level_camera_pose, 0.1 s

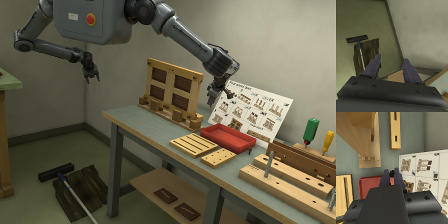R 300 474 1536, -6 85 52, 55 -40 73, 14. L -444 522 1883, 6 79 61, 91 -30 29, 58. Base. Camera 1452, 4 34 94, 99 -12 0
R575618634494585552555460573014 L389630721506579561591470529058 B500500500

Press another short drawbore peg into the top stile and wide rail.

R570612629493580560547449573000
